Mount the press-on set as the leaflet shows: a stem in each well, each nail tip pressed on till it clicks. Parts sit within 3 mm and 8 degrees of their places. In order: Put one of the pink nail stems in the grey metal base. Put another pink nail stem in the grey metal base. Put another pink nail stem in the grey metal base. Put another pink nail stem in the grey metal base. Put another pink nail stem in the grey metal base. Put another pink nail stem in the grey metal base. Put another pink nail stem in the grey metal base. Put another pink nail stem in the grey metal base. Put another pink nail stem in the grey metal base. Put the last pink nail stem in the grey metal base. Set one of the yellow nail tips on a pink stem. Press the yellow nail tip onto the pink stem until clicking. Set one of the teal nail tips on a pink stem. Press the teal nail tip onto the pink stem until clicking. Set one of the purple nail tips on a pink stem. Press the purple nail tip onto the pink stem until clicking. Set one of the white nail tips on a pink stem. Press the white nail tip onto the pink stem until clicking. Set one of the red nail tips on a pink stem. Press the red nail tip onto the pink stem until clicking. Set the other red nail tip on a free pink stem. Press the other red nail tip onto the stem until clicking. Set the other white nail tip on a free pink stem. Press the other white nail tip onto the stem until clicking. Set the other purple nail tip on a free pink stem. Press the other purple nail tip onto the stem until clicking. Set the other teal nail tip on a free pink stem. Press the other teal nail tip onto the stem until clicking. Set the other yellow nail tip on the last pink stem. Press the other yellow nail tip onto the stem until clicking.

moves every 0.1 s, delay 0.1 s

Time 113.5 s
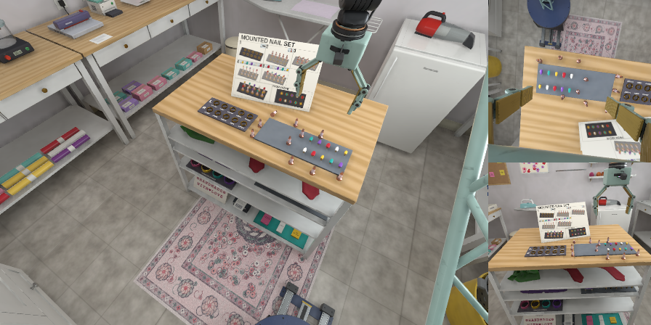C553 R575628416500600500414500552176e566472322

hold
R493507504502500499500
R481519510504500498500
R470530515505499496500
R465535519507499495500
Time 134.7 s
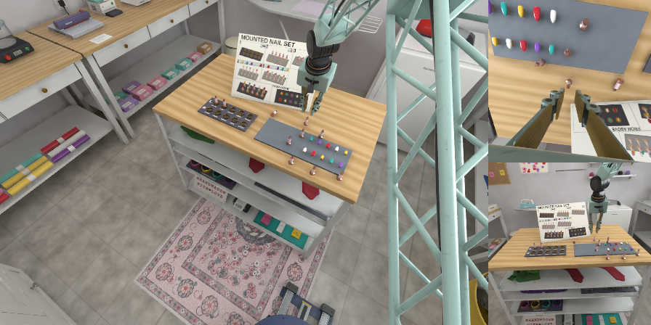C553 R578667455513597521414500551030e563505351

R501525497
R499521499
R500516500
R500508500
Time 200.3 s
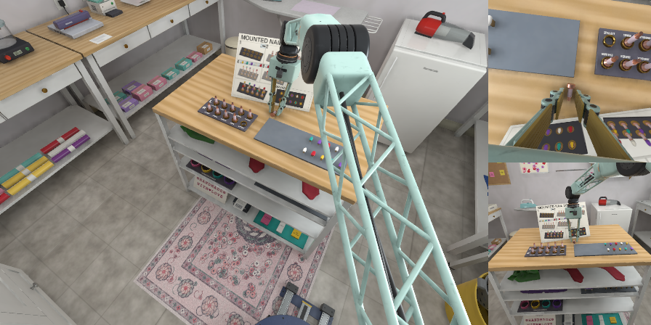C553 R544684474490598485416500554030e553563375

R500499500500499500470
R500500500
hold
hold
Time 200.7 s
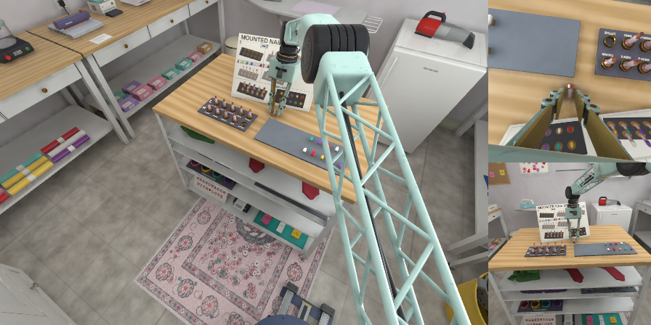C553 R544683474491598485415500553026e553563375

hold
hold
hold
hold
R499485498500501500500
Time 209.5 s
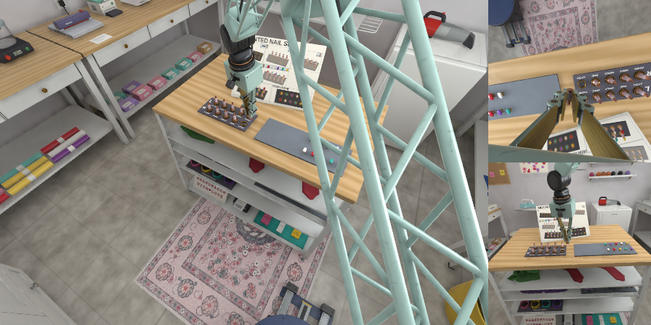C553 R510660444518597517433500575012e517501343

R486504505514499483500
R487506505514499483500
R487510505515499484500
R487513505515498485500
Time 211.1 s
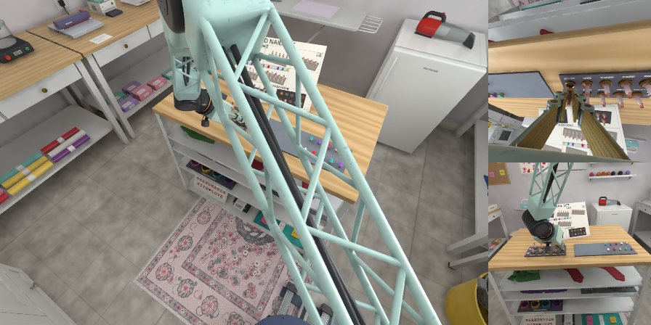C553 R500673448550572548431500572012e490519344

R501512500
R500510500
R499508500
R500507500
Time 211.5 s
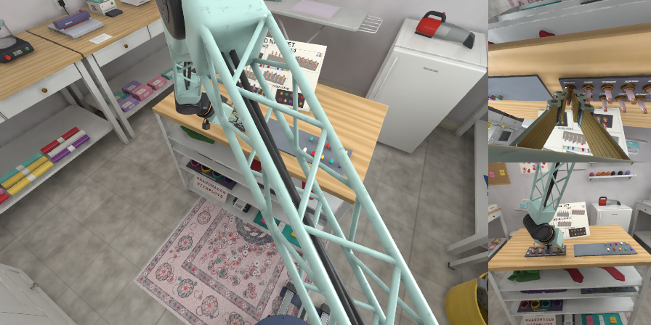C553 R500678448551572548431500572012e489522345

R500504500
hold
hold
R500501500500500500515
hold
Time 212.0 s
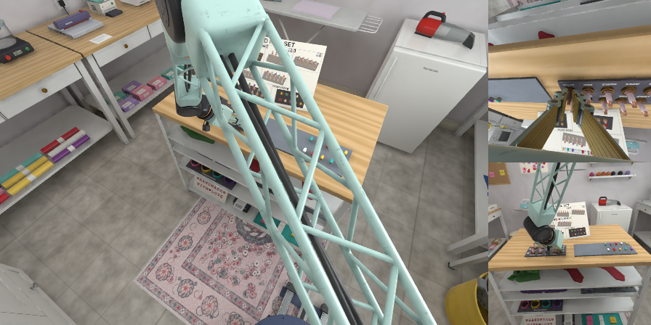C553 R500679448550571548431500572012e489523346

hold
hold
hold
hold
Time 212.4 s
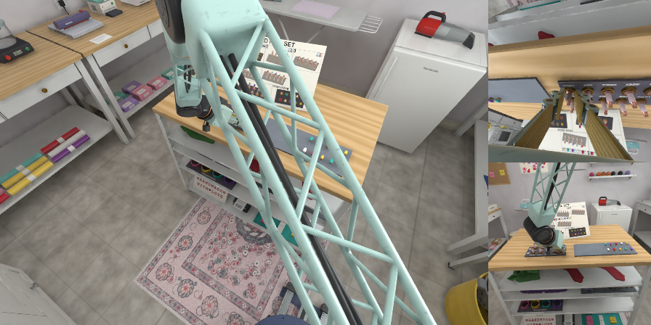C553 R500679448550571549431500572027e489523346

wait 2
R501484500
R503468498
R512457493498499502500
R523462486496498504500
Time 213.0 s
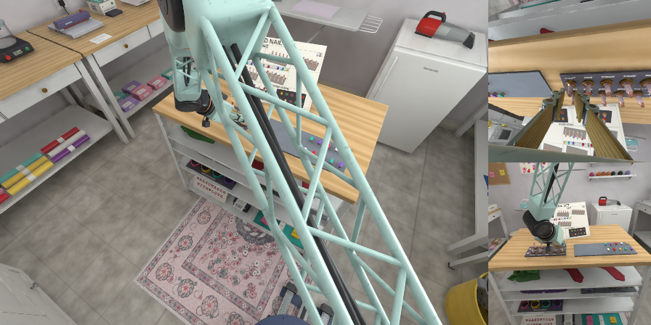C553 R502669447550572549430500571027e492514342

R536475481494497505500
R543488475493497506500
R547498473492496507500
R549500473492496507500
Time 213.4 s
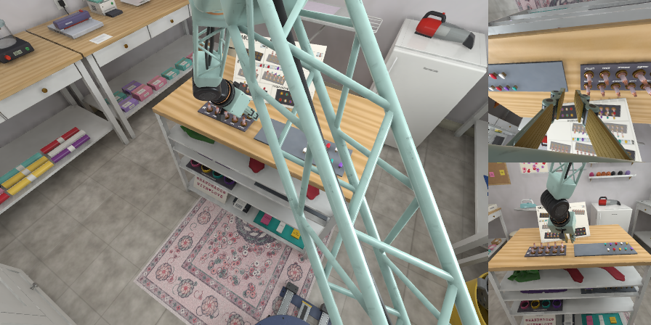C553 R515662439542578546427499568027e503501338

R548500472491497507500
R548501473491497506500
R548501472491497506500
R549501472490497506500
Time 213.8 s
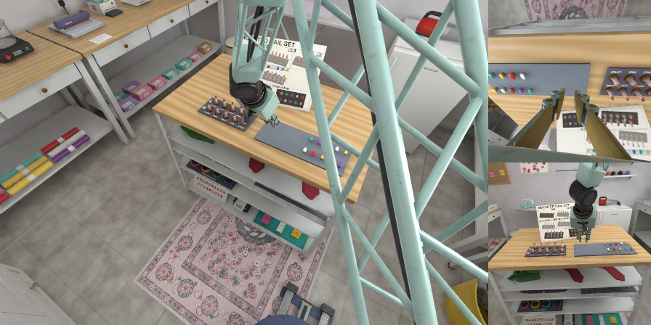C553 R535662428532585541422499563027e521490335

R549501473490497506500
R548501473491496506500
R545501474492496506500
R542501476492497505500
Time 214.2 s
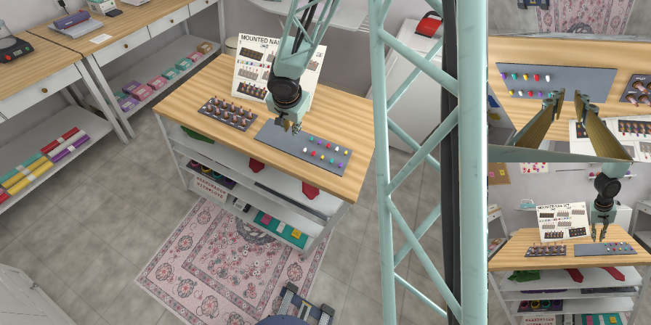C553 R554662417523592533419499558027e540482332

R539502477492497504500
R537502479492497504500
R535502479493498504500
R535504479493498504500
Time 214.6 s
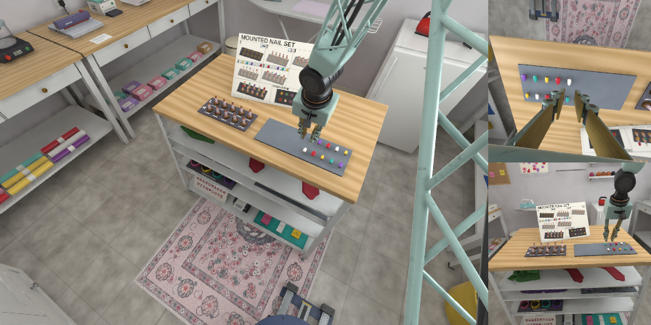C553 R570662408515596525416499554027e555478330

R536507478493497504500
R533513482493497503500
R523521487495498502500
R511525493497499501500
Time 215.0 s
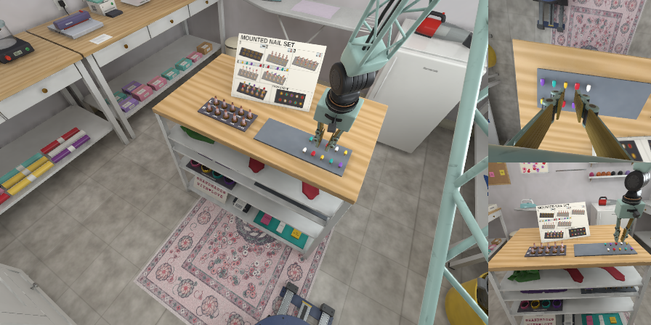C553 R584666400509598517414499551027e568479329

R505521497
R501512499
hold
R500500500
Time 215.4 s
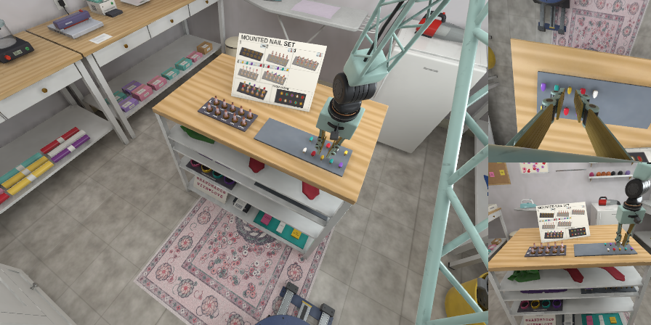C553 R586673398508598515414500551027e572484334

hold
hold
hold
R500506500
R501513501
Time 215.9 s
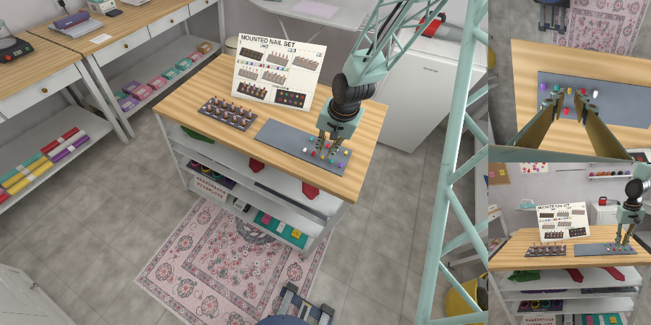C553 R586673399509598515414500551027e571484334

R501516501
R500515500
R499511499
R500507500
